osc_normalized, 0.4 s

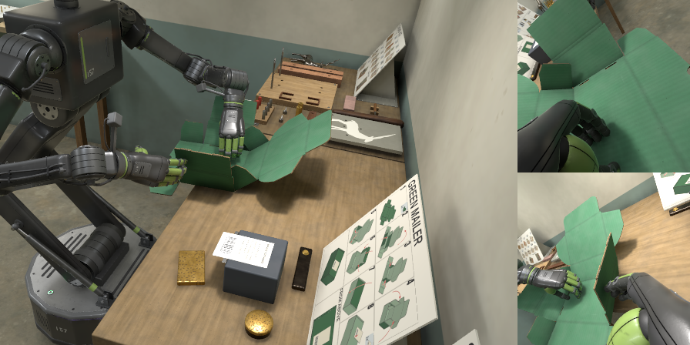R 378 -208 941, -18 92 -34, 97 11 -21, 96, tips 15 -12 123, 21 106 124, 4 106 125, -12 107 122, -28 104 102. L 473 48 840, -2 8 -100, -24 97 9, 36, tips 15 -22 124, 21 -72 125, 4 -73 125, -12 -73 121, -27 -75 109. Base. Camera 776 -1059 1507, -14 83 -54, 97 23 10

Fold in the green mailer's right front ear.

[-0.262, -0.301, -0.255, 0.030, -0.071, 0.074, -1.00, 0.000, 0.000, 0.000, 0.000, 0.000, 0.000, 0.000, 0.000, 0.000, 0.000, 0.000, 0.000, 0.000, 0.000, 0.000, 0.000, 0.000, 0.000, 0.000, 0.000, 0.000, 0.12, 0.000, 0.000, 0.000, 0.000, 0.000, 0.000, 0.000, 0.000, 0.000, 0.000, 0.000, 0.000, 0.000, 0.000, 0.000, 0.000, 0.000, 0.000]
